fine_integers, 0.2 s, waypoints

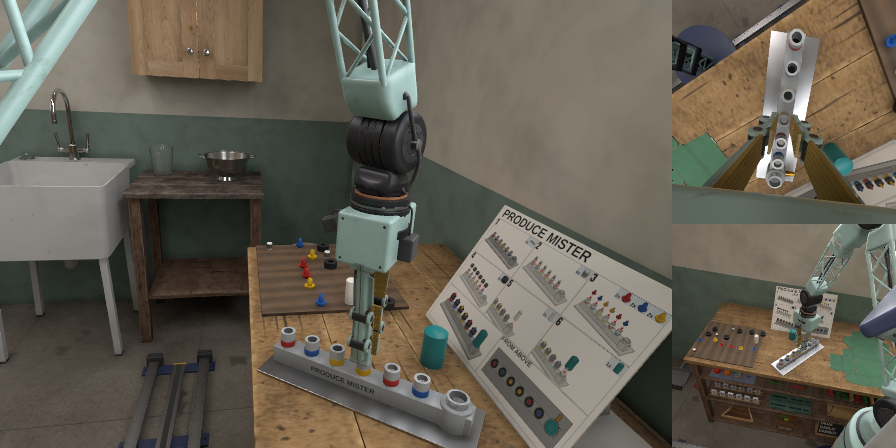R 620 15 951, 0 0 -100, 96 27 0, 25. Base. Camera 114 -346 1374, 71 62 -33, 67 -74 6
62033,1478,95102,-18963,-25005,-11,2465,0,0,0

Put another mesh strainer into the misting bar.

62048,1482,95126,-18976,-25014,-33,3024,-5,-1,2
